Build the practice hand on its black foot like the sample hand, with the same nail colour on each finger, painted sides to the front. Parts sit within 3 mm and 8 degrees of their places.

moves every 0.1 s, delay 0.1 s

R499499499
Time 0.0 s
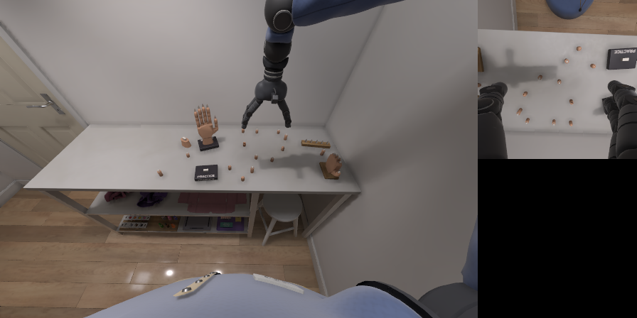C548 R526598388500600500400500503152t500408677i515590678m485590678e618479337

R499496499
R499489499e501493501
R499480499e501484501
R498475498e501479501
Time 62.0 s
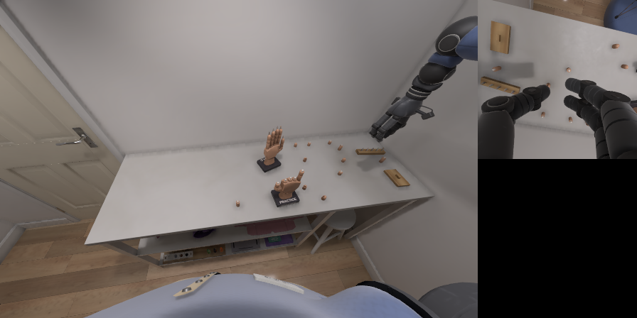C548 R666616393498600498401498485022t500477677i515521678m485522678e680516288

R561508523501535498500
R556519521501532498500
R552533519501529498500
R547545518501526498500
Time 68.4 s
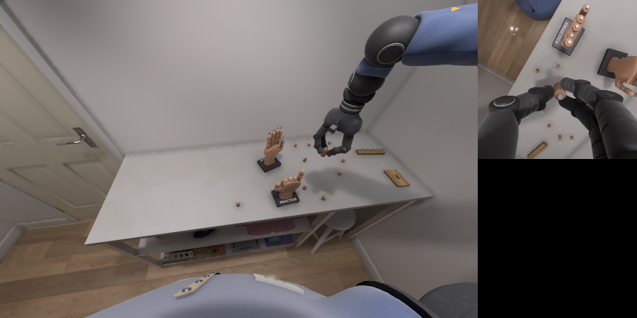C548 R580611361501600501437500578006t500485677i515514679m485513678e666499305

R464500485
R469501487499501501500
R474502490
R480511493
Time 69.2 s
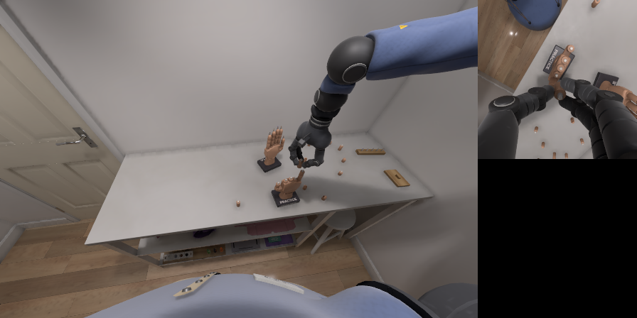C548 R560622354500600500438500578006t500485677i515514679m485513678e656501319

R499517498
R499509498
hold
hold
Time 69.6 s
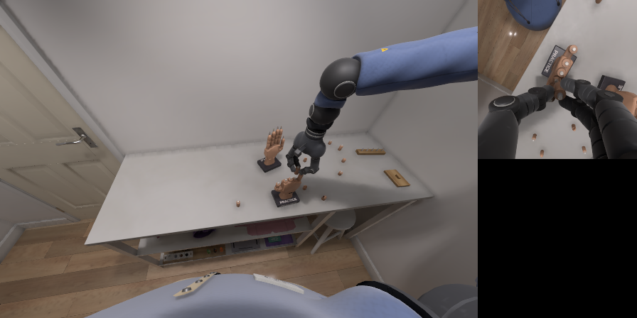C548 R560629353500600500438500578006t500485677i515514679m485513678e655505321

hold
hold
R501504498501500502500
R503510497501500504500
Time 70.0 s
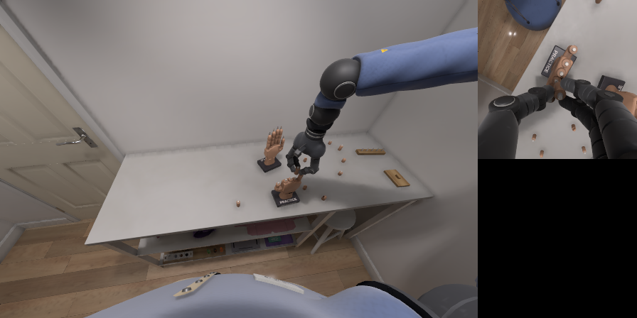C548 R561630353499600500438499578006t500485677i515514679m485513678e657506320

R504512496501500504500
R502511497
R499507498
R498503499
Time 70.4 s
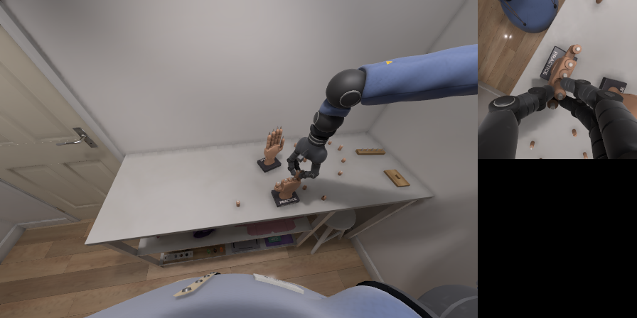C548 R561635353495600501438496578006t500485677i515514679m485513678e660511319

R498501499
R499501499
R499501499
R499502499
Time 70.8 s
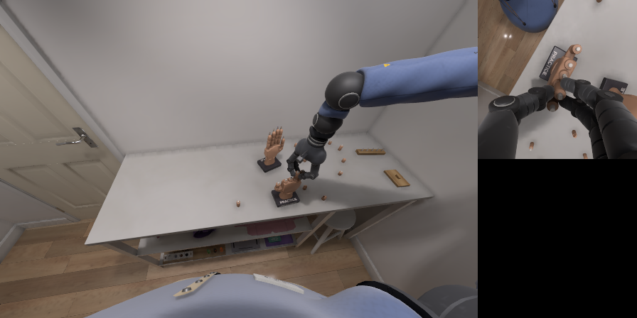C548 R562636353495600501438496578006t500485677i515514679m485513678e661512319

R499502499
R499501499
hold
hold
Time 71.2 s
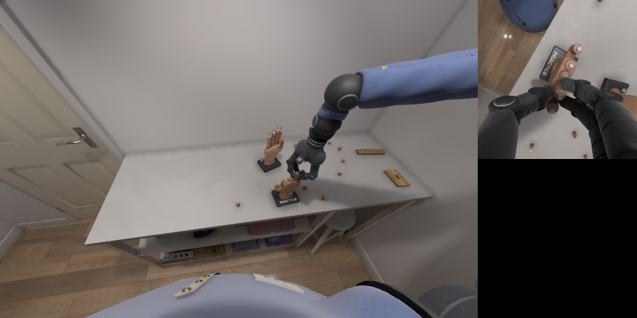C548 R562637353495600501438496578006t500485677i515514679m485513678e661513319

R498501499e502500498
R498502499t500504499i500495498m500498499
hold
R499500499t500503499i500496499m500499499
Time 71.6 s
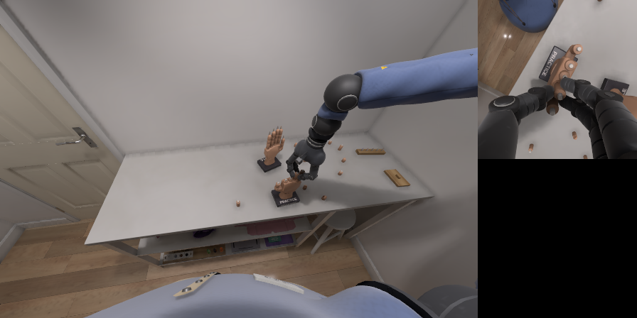C548 R561637353495600501438496578006t500484677i515513679m485513678e660512319

Rt500501500i500499500m500499500
Rt500499500i500501500m500501500
Rt500498500i500502500m500502500
Rt500497499i500504500m500504500
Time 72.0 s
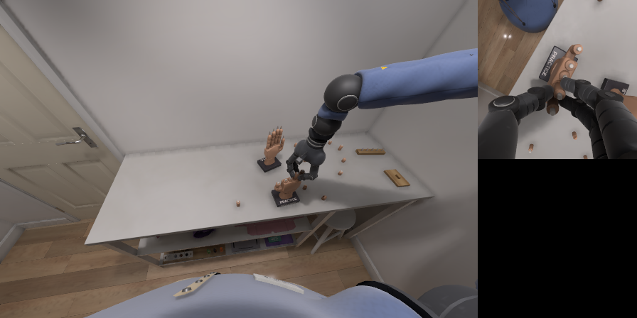C548 R562637353495600501438496578009t500483677i515514679m485514678e660512319

Rt500496499i500505500m500505500
Rt500495499i500509500m500507500
Rt500497500m500505500
Ri500507500m500502500
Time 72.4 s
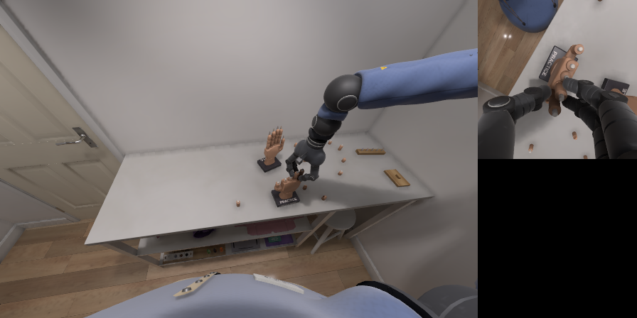C548 R562637353495600501438496578020t500478676i515521678m485520678e660512319

Ri500502500
R499498498t500499500m500501500
R499491498i500498500
R499481499
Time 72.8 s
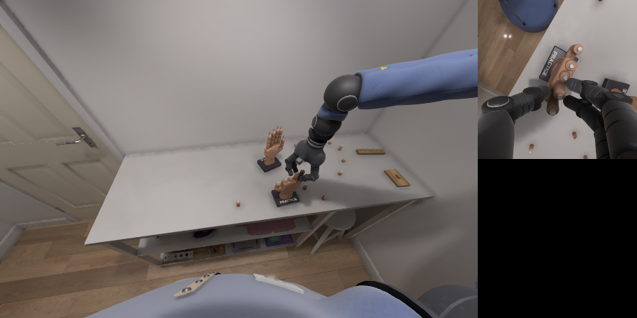C548 R562636353495600501438496578022t500477677i515523678m485521678e660511319

R502469501
R506462503e509483480
R515465506e513486476
R523472509e515495475
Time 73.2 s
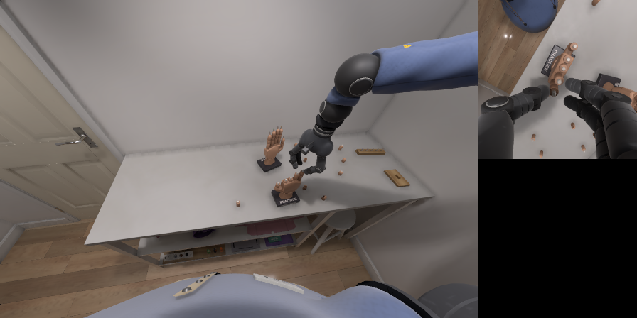C548 R566622355495600502438496578022t500477677i515521678m485522678e664505311

R533484514499499499500e519504475
R541495518e519509476
R550501522e520514475
R555504524500499498500e521517476
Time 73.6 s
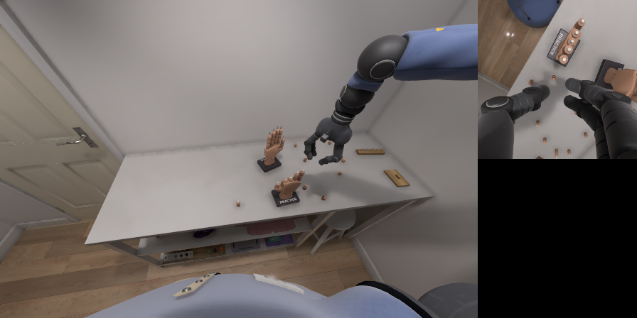C548 R584619363495600500437497578022t500477677i515521678m485522678e672508300

R558514524e518519480
R559525525e514520485
R559537525501500497500
R558547525501499497500
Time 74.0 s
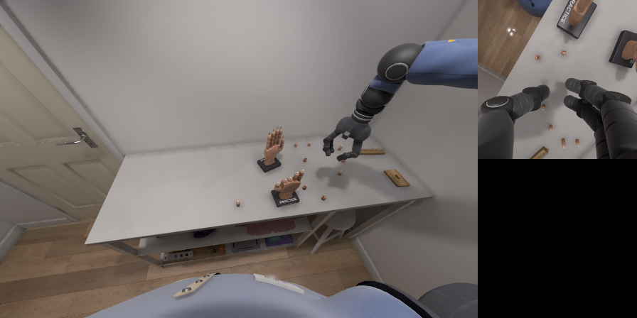C548 R610630374496600500436498577022t500477677i515521678m485522678e678516293

R558555525e507527500
R555557523501499498500e504524504
R548556519e502524507
R539555515502500497500e499522511
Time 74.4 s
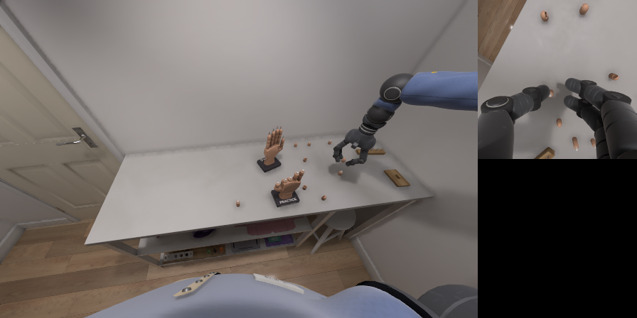C548 R634655385497600499435499576022t500477677i515521678m485522678e680527295

R530549512
R520537509
R512526505
R505515502
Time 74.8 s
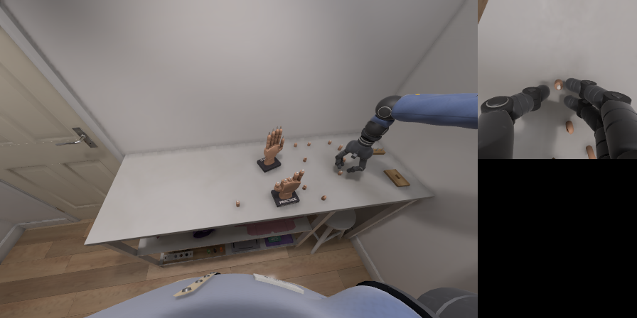C548 R644672389499600499435500576022t500477677i515521678m485522678e679534299

R500506500e500509502
Re501507500
hold
hold
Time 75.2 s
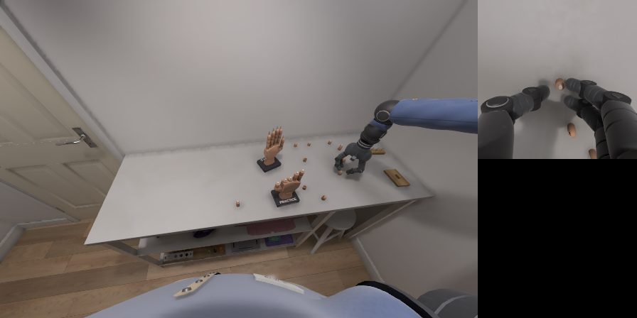C548 R645674389500600500435500576022t500477677i515521678m485522678e679536299

hold
hold
R498498499
hold
hold
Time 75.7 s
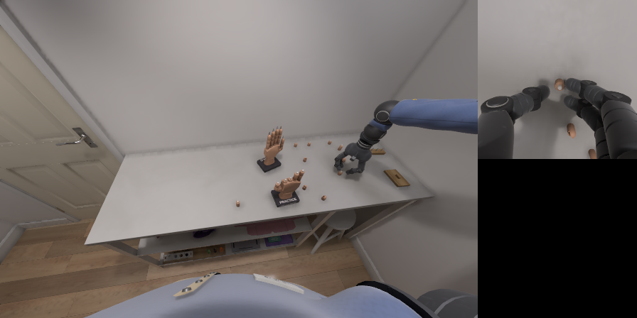C548 R645674389500600500435499576022t500477677i515521678m485522678e679536299

hold
R499502499
R499506499500499500500e499512504
R499512499e501520502
R499516499e501522502
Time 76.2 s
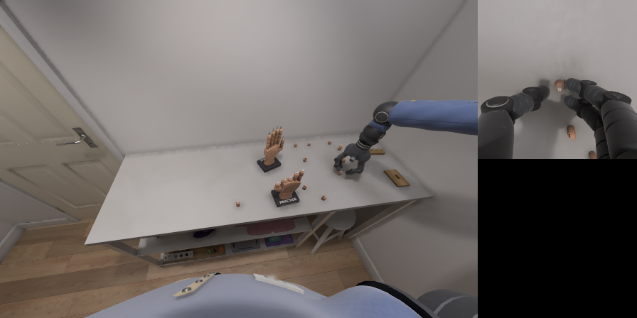C548 R645677390500600500434500575022t500477677i515521678m485522678e680540300

R499514499e501519501
R498508499t500504500i500496500m500496500e500515501
R499503499t500505500i500495500m500495500
Rt500505500i500495500
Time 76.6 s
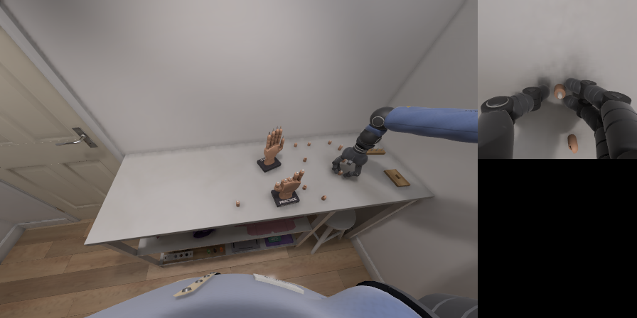C548 R645682389499600500435500576019t500479677i515520678m485520678e680545299

Rt500505500i500495500m500495500
Rt500505500i500495500m500495500
Rt500505500i500495500m500495500
Rt500501500i500499500m500499500
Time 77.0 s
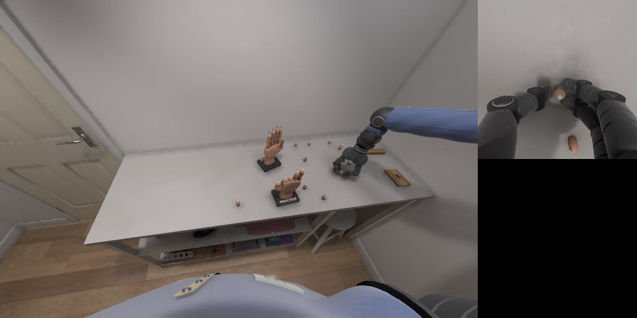C548 R645682389499600500435499576008t500484677i515514678m485515678e680545299

Rt500503499i500498499m500498499
Rt500504498m500497498
Rt500505498i500496499m500495499
R498497499m500496499
R496491498i500496499
R494483497
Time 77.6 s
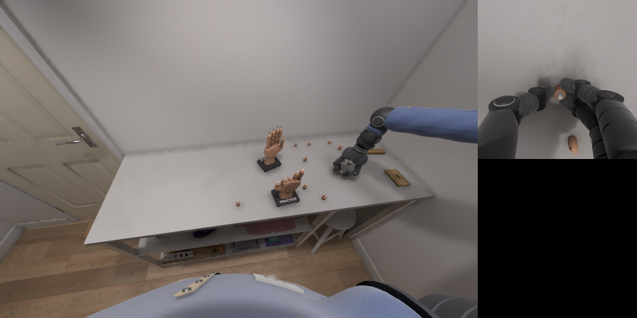C548 R644681389499600500435499576007t500485677i515513678m485514678e680544299

R487470494
R478457490
R467443485499501500500e502480493
R457433482499501500500e500475495
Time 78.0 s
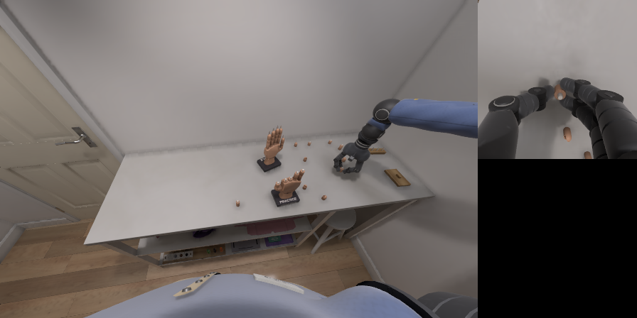C548 R639670387500600501434499576007t500485677i515513678m485514678e681541295

R446429479e498474498
R440431475499501500500e494475504
R437435473e491475509
R435442473e487472514
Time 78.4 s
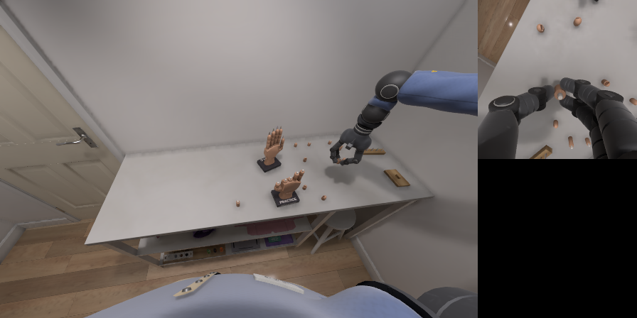C548 R614637377500600502436499577007t500485677i515513678m485514678e680527295

R434455472498501500500
R433467472e481477525
R436482473498501501500e474464525
R441493475e470457524
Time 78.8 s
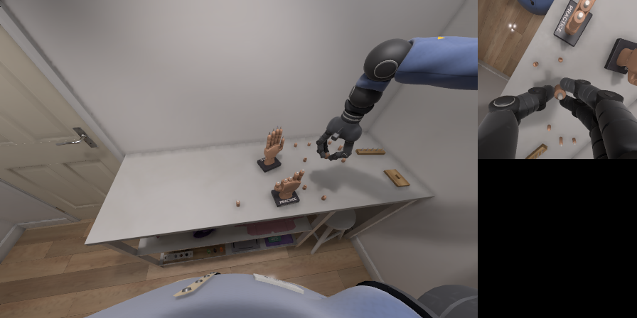C548 R587620365501600502436499577007t500485677i515513678m485514678e671513305

R447497477e473471524
R456499480e479487521
R467501485499501501500
R477501489
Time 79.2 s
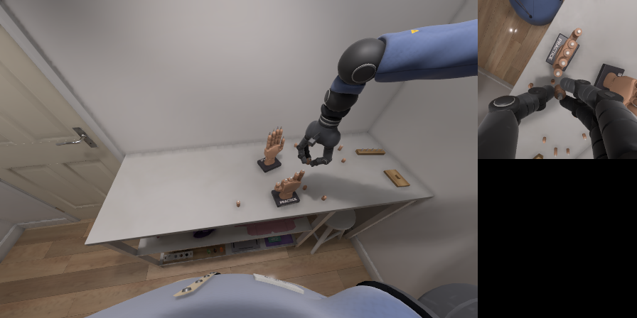C548 R568619357501600501437500578007t500485677i515513678m485514678e662504314

R486504493
R493506496
R497504498
R498501499
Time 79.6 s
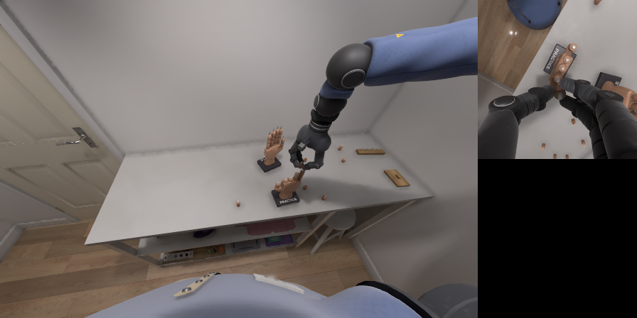C548 R561622353500600500438500578007t500485677i515513678m485514678e657504319

hold
hold
R499504497501500501500
R499510495501500502500
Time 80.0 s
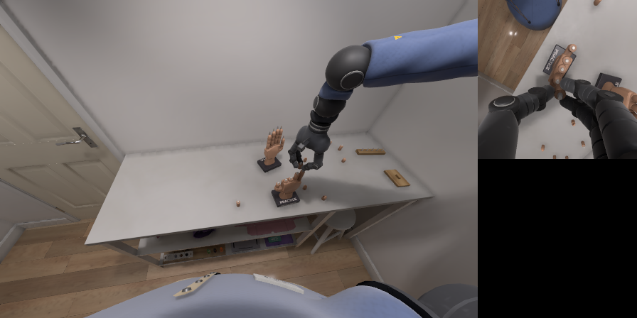C548 R561623353499600501438499578007t500485677i515513678m485514678e658505318

R500512496501500501500
R499511498501500501500
R498507498
R498503498
